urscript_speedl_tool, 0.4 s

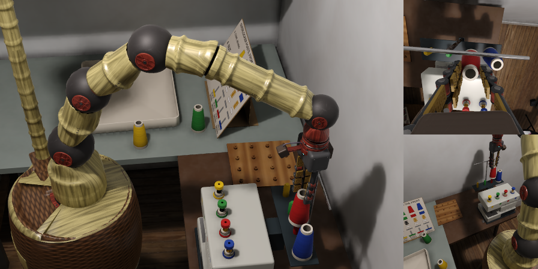R 273 1150 1004, -1 100 0, 23 1 -97, 35. Base. Camera 1521, 0 69 73, 100 0 0

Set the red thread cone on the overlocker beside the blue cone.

speedl(in_tool([0.001, -0.001, 0.034, 0.04, 0.01, 0.00]), a=5)
rq_move(198)
set_base([0.000, 0.000, 0.000])
